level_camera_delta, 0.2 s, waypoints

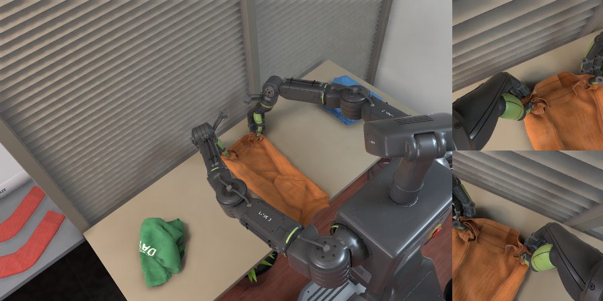R -25 1258 1028, 0 85 -53, -57 44 69, 2, tips 16 41 123, 21 58 125, 4 58 125, -12 57 122, -28 58 109. L -146 1253 935, 52 85 -10, 57 -43 -70, 1, tips 16 -43 122, 21 -59 125, 4 -59 125, -13 -57 121, -27 -59 109. Base. Camera 1290, -9 79 60, 99 12 0

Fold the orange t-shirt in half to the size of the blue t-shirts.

R497497503500500501522t499485502i500510500m500510501r500512500l501512500 L498496503501500500523t499517502i500491500m500491501r500489500l500490500 B500500500
